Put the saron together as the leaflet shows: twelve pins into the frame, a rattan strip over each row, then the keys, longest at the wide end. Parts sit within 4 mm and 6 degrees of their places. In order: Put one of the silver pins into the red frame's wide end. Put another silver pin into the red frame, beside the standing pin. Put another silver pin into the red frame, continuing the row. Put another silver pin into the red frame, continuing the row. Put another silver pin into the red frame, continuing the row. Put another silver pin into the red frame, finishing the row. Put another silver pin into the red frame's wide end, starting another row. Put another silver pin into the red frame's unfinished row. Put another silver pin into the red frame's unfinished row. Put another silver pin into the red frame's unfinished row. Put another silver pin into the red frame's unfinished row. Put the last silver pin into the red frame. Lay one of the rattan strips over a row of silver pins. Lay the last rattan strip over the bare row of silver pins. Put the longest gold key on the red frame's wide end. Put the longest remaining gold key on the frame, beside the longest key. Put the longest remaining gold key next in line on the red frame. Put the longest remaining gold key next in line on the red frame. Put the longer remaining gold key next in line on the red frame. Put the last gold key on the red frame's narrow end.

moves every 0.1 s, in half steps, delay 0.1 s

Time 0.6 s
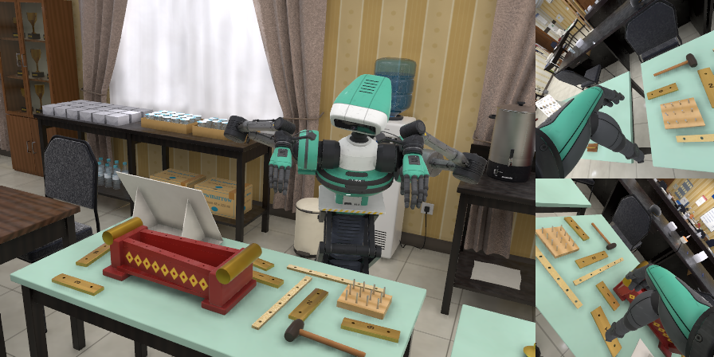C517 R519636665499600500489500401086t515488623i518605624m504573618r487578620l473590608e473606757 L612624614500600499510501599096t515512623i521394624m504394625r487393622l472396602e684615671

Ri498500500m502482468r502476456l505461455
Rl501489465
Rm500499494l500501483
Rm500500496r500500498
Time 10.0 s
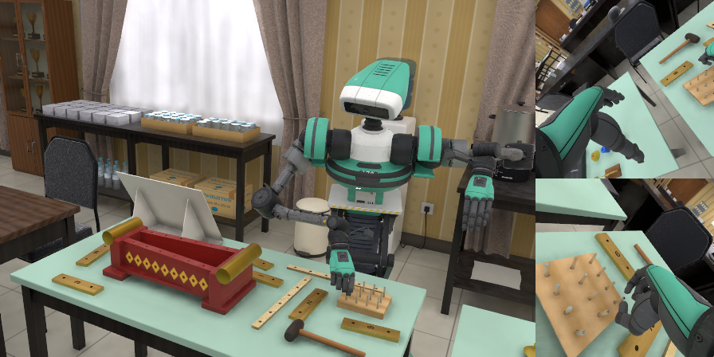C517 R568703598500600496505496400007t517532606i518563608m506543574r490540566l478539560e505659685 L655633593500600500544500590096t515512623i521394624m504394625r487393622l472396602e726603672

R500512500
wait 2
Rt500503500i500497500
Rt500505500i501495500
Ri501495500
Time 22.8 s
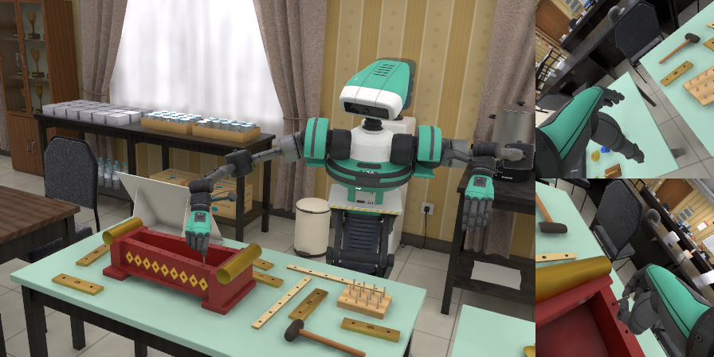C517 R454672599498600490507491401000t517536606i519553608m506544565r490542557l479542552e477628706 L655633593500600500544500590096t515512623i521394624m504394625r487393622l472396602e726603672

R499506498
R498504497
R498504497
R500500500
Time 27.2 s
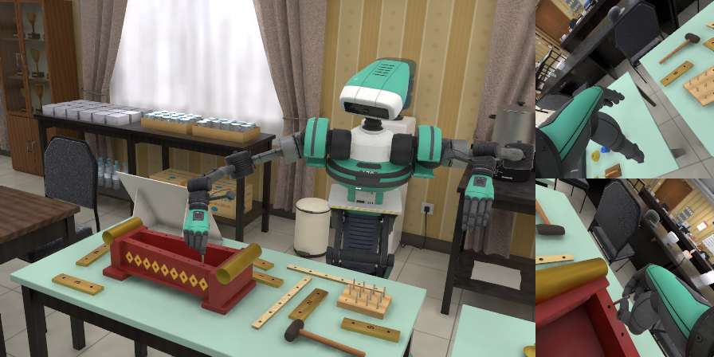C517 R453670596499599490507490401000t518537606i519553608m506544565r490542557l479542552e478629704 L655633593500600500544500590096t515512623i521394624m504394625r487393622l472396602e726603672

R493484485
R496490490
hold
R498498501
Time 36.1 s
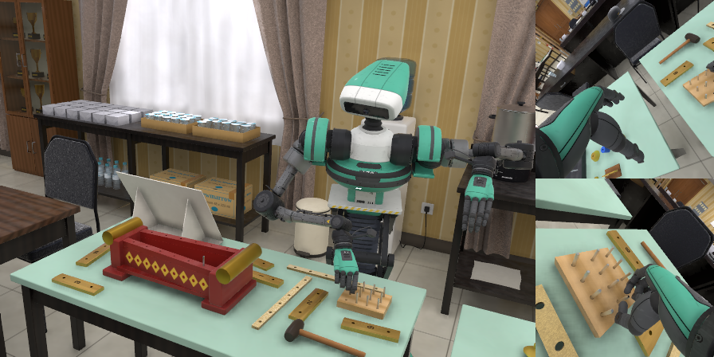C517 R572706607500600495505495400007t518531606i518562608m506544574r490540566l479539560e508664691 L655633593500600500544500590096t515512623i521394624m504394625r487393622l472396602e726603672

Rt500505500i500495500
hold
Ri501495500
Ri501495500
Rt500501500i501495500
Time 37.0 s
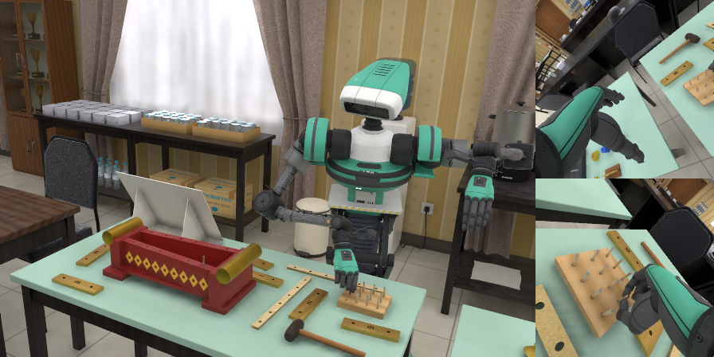C517 R572706607500600495505495400000t518535607i519554608m507544574r490540566l479539560e508664691 L655633593500600500544500590096t515512623i521394624m504394625r487393622l472396602e726603672

Rt500504498i500497499m500500497l500500497
Rm500500497r500500497
Ri501497499m500500497r500500497l501500498
Rt501503499i501496498m500500497l501501498
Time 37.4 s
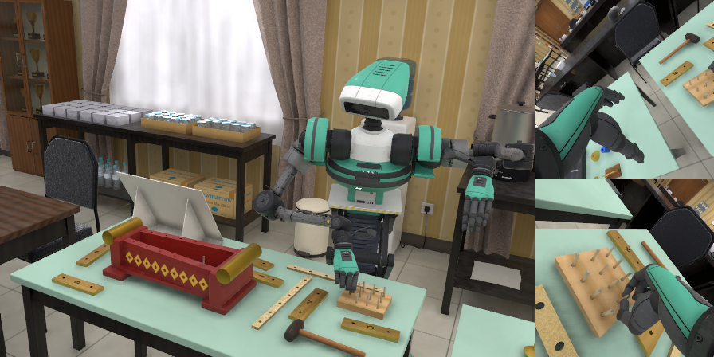C517 R572706607501600496505496400000t517536605i519553608m507544571r490540563l479539557e508664691 L655633593500600500544500590096t515512623i521394624m504394625r487393622l472396602e726603672

R500492500m500500497r500500497l501501498
R501474502m500500497l500500498
R498456501
R494442502t500504499m500500497r500501498l500501498
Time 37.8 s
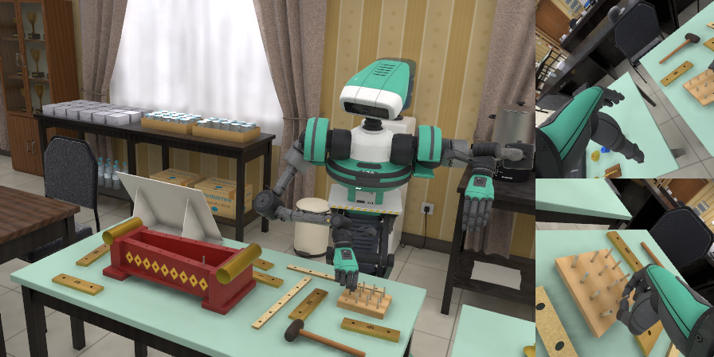C517 R573704607501600496505496400000t518536606i519553608m507544567r490540559l479540554e508664691 L655633593500600500544500590096t515512623i521394624m504394625r487393622l472396602e726603672

R484436501
R469438500e473476491
R448444500r499502499e459468502
R423448499e447460517
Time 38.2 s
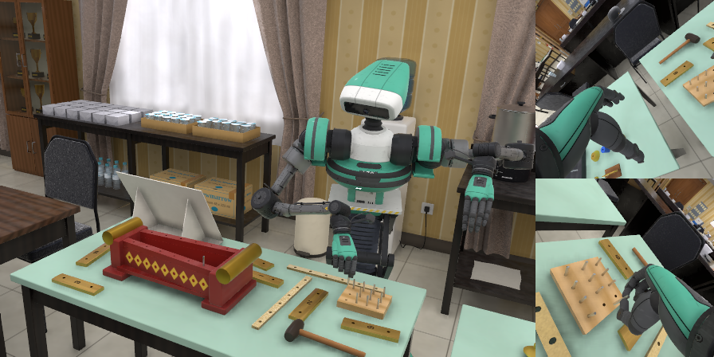C517 R569691607501600496505496400000t517536606i519553608m507544564r490541558l479541552e504660689 L655633593500600500544500590096t515512623i521394624m504394625r487393622l472396602e726603672

R409450498
R404450497
R404450497
R405450499501498502500
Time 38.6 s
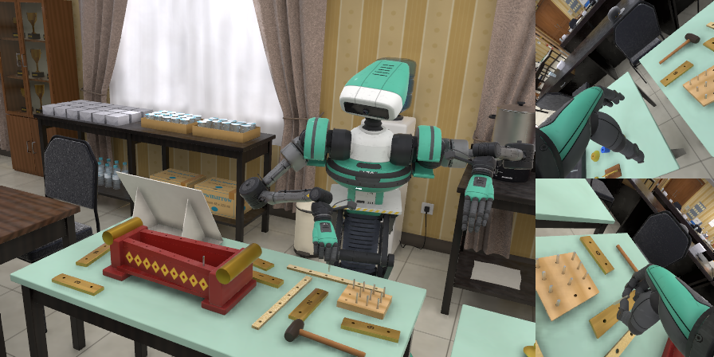C517 R551680607501600496505496400000t517536606i519553608m507544564r490542557l479541552e492651694 L655633593500600500544500590096t515512623i521394624m504394625r487393622l472396602e726603672

R403452500
R402452498
R402452498
R402454498
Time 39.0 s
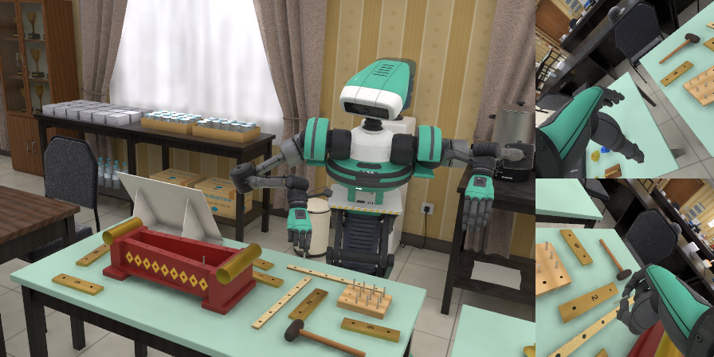C517 R530669606501600496506496400000t517536606i519553608m507544564r490542557l479541552e482639702 L655633593500600500544500590096t515512623i521394624m504394625r487393622l472396602e726603672

R402458498
R399464497
R396470497
R394478496e487452527
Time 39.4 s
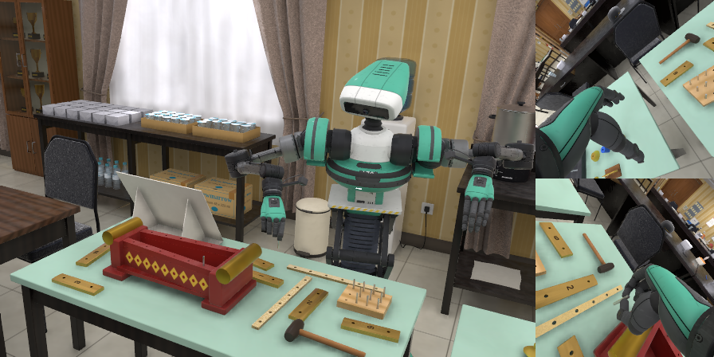C517 R509660606501600496506496400000t517536606i519553608m507544564r490542557l479541552e477628710 L655633593500600500544500590096t515512623i521394624m504394625r487393622l472396602e726603672

R392486497e491460523
R390494498499500503500
R392498497
R392500497
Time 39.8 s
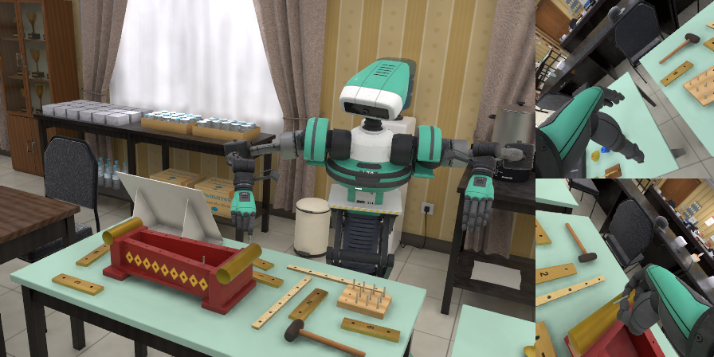C517 R486657605501600495506495400000t517536606i519553608m507544564r490542557l479541552e475620715 L655633593500600500544500590096t515512623i521394624m504394625r487393622l472396602e726603672

R391500495t501504498i500497499
R391506495
R392508497
R394510496
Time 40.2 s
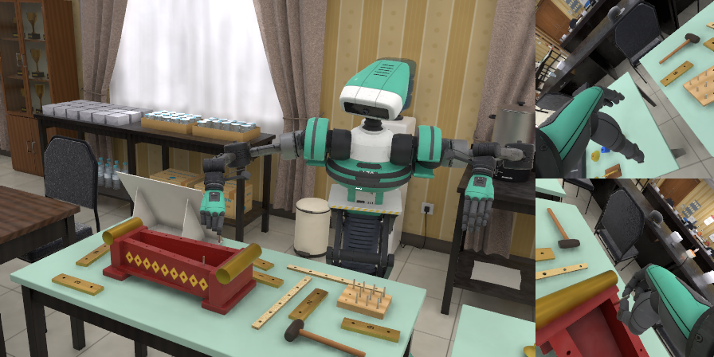C517 R463657605501600495506495400000t517536606i519553608m507544564r490542557l479541552e475622712 L655633593500600500544500590096t515512623i521394624m504394625r487393622l472396602e726603672

R405516496499498503500
R427526496
R451532498
R476534499
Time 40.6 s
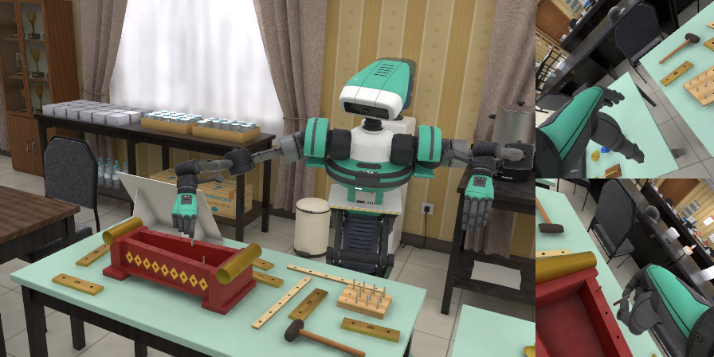C517 R443661605501600495507495400000t518537606i519553608m507544564r490542557l479541552e477627703 L655633593500600500544500590096t515512623i521394624m504394625r487393622l472396602e726603672

R493528500
R500516500
hold
hold
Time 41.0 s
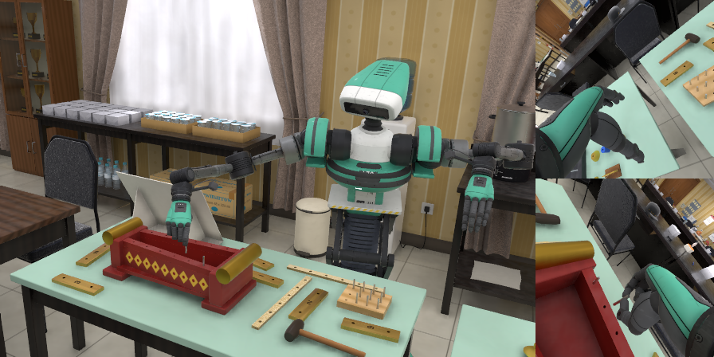C517 R440667605500600495507495400000t518537606i519553608m507544564r490542557l479541552e478629701 L655633593500600500544500590096t515512623i521394624m504394625r487393622l472396602e726603672

hold
R501500502
R502504503499500498500
R503506505497500499500
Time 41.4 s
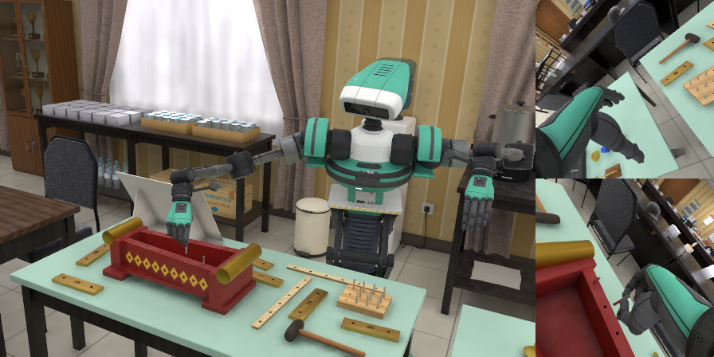C517 R440667605500600495507495400000t518537606i519553608m507544564r490542557l479541552e478629702 L655633593500600500544500590096t515512623i521394624m504394625r487393622l472396602e726603672

R503508505497500499500
R505510504497500499500
R505508504496500498500
R503508505
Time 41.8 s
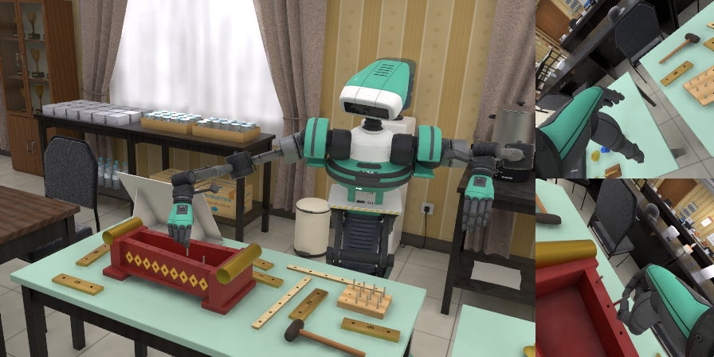C517 R441669605501600493507493401000t518537606i519553608m507544564r490542557l479541552e478629704 L655633593500600500544500590096t515512623i521394624m504394625r487393622l472396602e726603672

R502510503497500499500
R504510502
R503510505497500499500
R502508503
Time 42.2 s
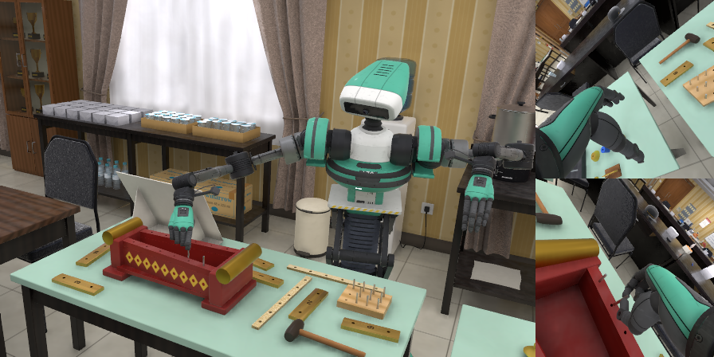C517 R442671606501600491507491401000t518537606i519553608m507544564r490542557l479541552e478630706 L655633593500600500544500590096t515512623i521394624m504394625r487393622l472396602e726603672

R501508502497500499500
R502508499
R499508498
R499506498
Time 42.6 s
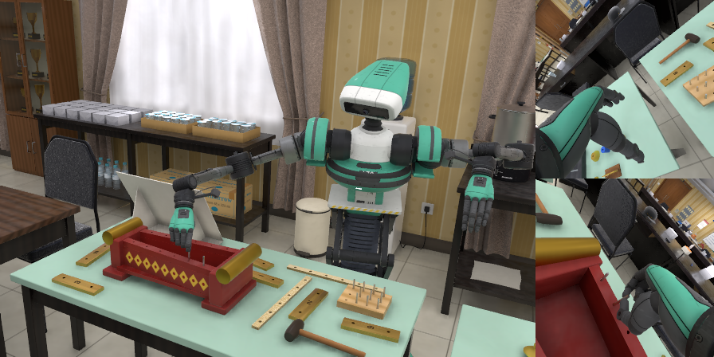C517 R442673606501599490507490401000t518537606i519553608m507544564r490542557l479541552e478631707 L655633593500600500544500590096t515512623i521394624m504394625r487393622l472396602e726603672

R499504498
R498504497
R498504497
R499504498
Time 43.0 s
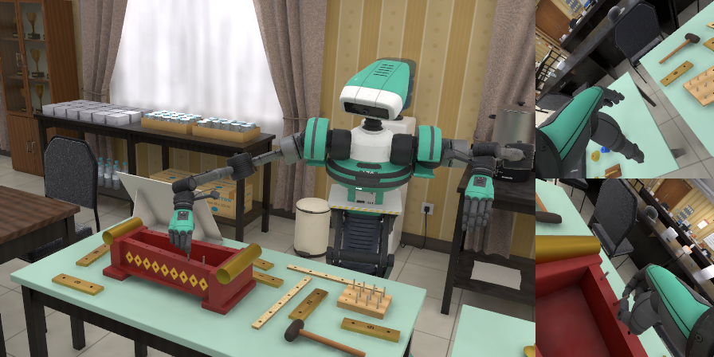C517 R441674606502599490507490401000t518536606i519553608m507544564r490542557l479541552e478631706 L655633593500600500544500590096t515512623i521394624m504394625r487393622l472396602e726603672

R501506502
R501508502
R501508502
R501508502
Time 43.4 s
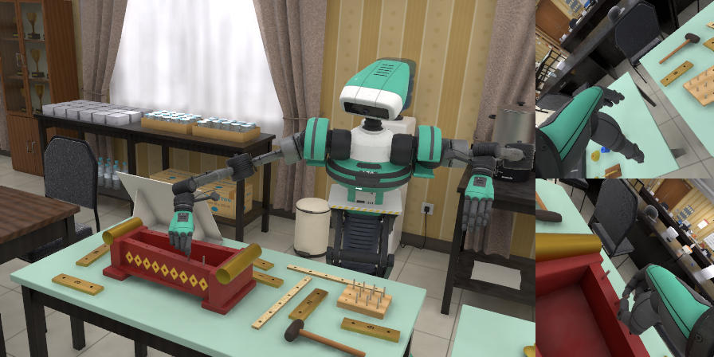C517 R441676606501599490507490401000t518536606i519553608m507544564r490542557l479541552e479632706 L655633593500600500544500590096t515512623i521394624m504394625r487393622l472396602e726603672

R500510500
R500510500
R500508500
R501506502
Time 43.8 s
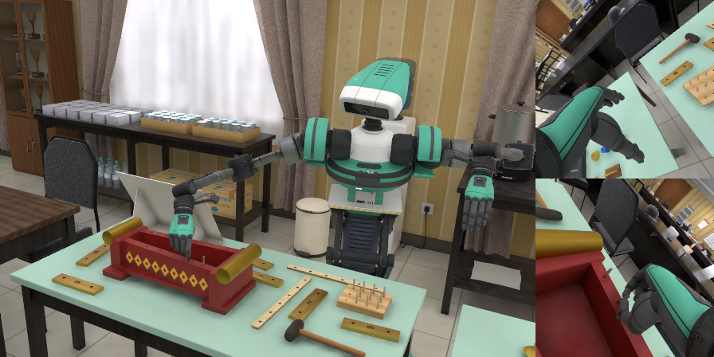C517 R441678606501599490507490401000t518536606i519553608m507544564r490542557l479541552e479633706 L655633593500600500544500590096t515512623i521394624m504394625r487393622l472396602e726603672

R501506502
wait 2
Rt501502500i501498499
Rt500501500i500499500
Rt500499500i500501500
R500498500t500498500i500502500
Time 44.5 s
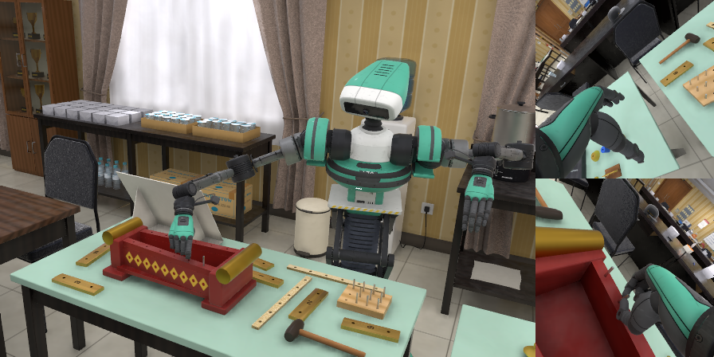C517 R441679606501599490507490401000t518536606i519554609m507544564r490542557l479541552e479633706 L655633593500600500544500590096t515512623i521394624m504394625r487393622l472396602e726603672

R500484500t500497500i500502500
R503466498t500497500i499503500
R524456492t500495500i499508499m500500503r500499502l500499502
R547460485t500497500i499507499m500500506r500497503l500500503e493480511
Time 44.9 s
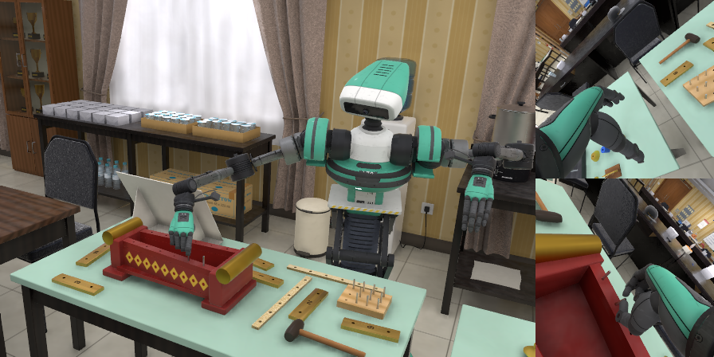C517 R442674605502599490507490401002t518533606i518557609m507544564r490542557l479541552e479632706 L655633593500600500544500590096t515512623i521394624m504394625r487393622l472396602e726603672

R574476475503502501500t500499500m500500506r500498506l500499503
R593492467m500500506l500500503
R602500464500502500500m499500505r500500504
R604500463500502500500r500501503l500500502
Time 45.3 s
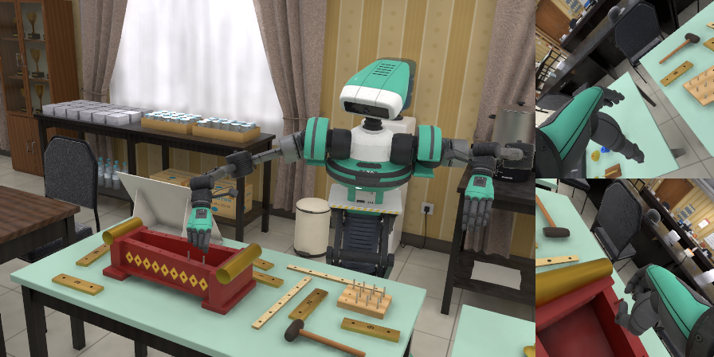C517 R459670599501600491506491401007t517531606i518563608m507544572r490540563l478540556e478630708 L655633593500600500544500590096t515512623i521394624m504394625r487393622l472396602e726603672

R605498467r500500502
R607498471502502499500r500500502
R607498478l501500501
R607498482500502500500
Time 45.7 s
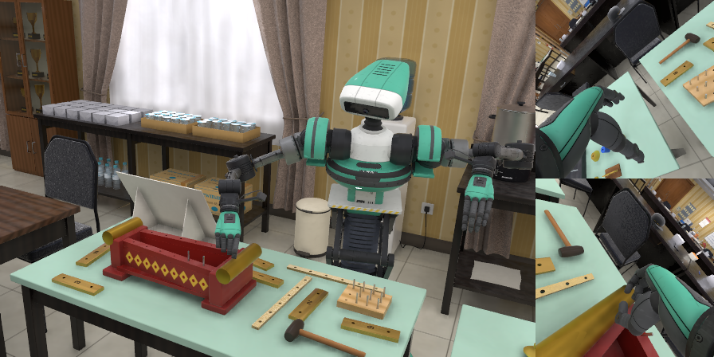C517 R481670592501600492504492400007t518531606i518563608m506544574r490540566l478540558e479633704 L655633593500600500544500590096t515512623i521394624m504394625r487393622l472396602e726603672

R610498490500502500500
R609498497l500499501
R608500503502502499500
R609500507
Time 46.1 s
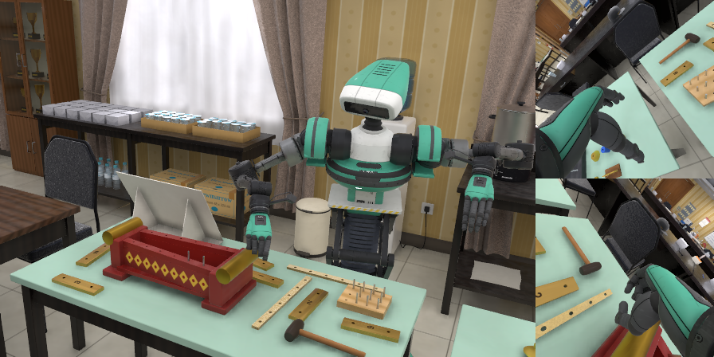C517 R504670591500600492503492400007t518531606i518563608m506544574r490540566l478540559e482638700 L655633593500600500544500590096t515512623i521394624m504394625r487393622l472396602e726603672

R609502512
R608508517502502499500
R605516524e523526476
R601520529
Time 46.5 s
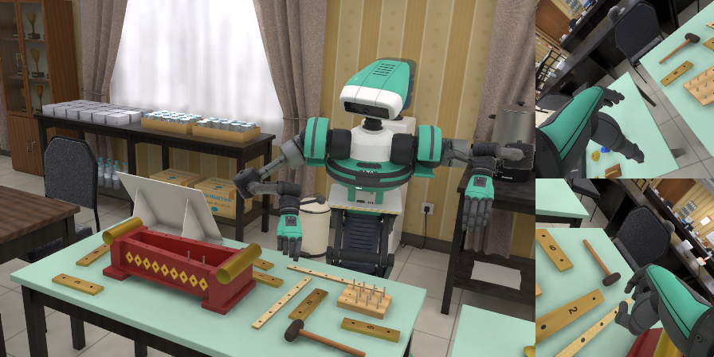C517 R528672593500600493501493400007t518531606i518563608m506544574r490540566l478539559e487644695 L655633593500600500544500590096t515512623i521394624m504394625r487393622l472396602e726603672

R598528535503502501500
R594536540
R592540544
R589542548502502499500
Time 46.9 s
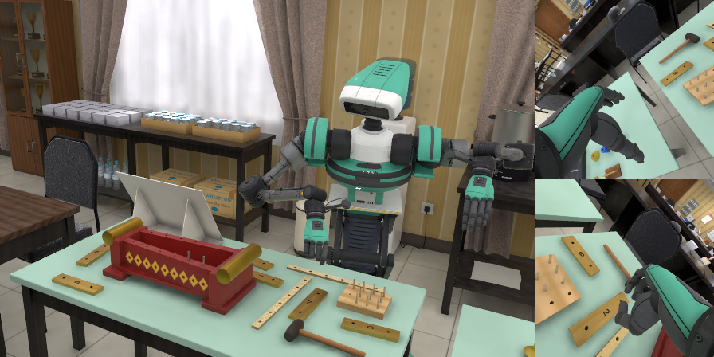C517 R548678601500600494500494400007t518531606i518563608m506544574r490540566l478539559e493651691 L655633593500600500544500590096t515512623i521394624m504394625r487393622l472396602e726603672

R586544547
R585544548502502499500
R580542544
R571540538501502502500
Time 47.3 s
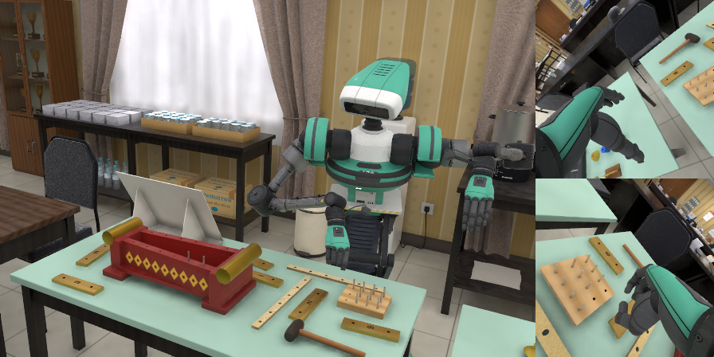C517 R567688611500600495499495400007t518531606i518563608m506544574r490540566l478539559e502659691 L655633593500600500544500590096t515512623i521394624m504394625r487393622l472396602e726603672

R547538525e526520500
R522534512e509508504
R508522505
R501508502
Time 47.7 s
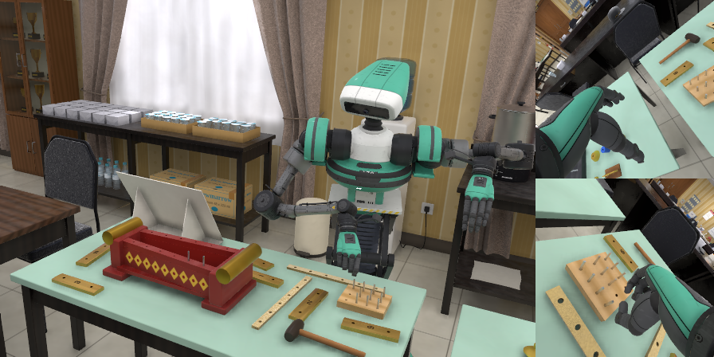C517 R575696616499600496498496400007t517531606i518563608m506544574r490540566l478539559e508664691 L655633593500600500544500590096t515512623i521394624m504394625r487393622l472396602e726603672

hold
hold
R506512501501500497500
R508526502
R508532502
